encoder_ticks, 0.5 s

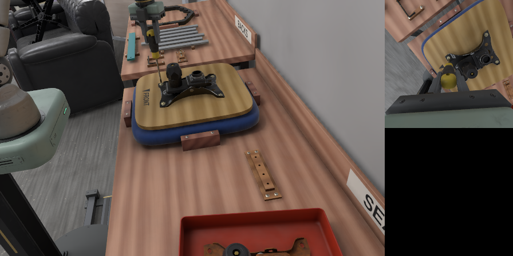R joints -60 29 -30 101 17 54 140, 449 308 262, 1 0 -100, 89 -46 1, 31. Torso joints 557. Base. Camera 492 -770 624, 4 81 -58, 99 -13 -11
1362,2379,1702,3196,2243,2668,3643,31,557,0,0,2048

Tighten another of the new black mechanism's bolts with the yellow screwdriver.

1505,2355,1885,3191,2141,2657,2951,21,557,0,0,2048
